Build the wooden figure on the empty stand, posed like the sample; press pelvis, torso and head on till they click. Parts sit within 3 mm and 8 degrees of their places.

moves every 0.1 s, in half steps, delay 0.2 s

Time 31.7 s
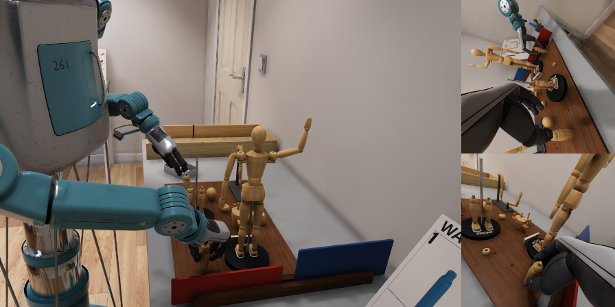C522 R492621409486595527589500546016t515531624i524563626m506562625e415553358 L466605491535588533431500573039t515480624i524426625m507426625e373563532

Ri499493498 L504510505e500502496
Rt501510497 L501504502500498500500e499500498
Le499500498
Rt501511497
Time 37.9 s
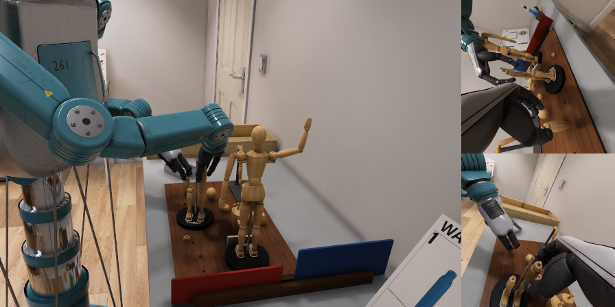C522 R488594462474596512538499592033t515523625i524571626m506571625e439544387 L468611494534588535428500570039t515480624i524426625m507426625e374564531

R507450480503514503500 L516538515t500494500i500505500m500505500
R493452460507522506500 L511528511
R481466443507528508500 L505516507t500494500i500505500m500505500
R473482435509530507500 Lt500495500i500505500m500505500
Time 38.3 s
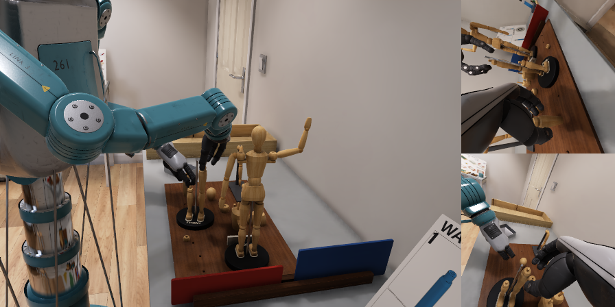C522 R489583458473595518548497588033t515523625i524571626m506571625e439543379 L471620497534588535428500570031t515476624i524430625m507430625e377564533

R470494437509532507500 Lt500496500i500505500m500505500
R468500437507532508500 L500500500t500496500i500506500m500505500
R470502439507532508500 Lt499496500i500506500m500505500
R471504440507532508500 Lt499500500i500506500m500503500
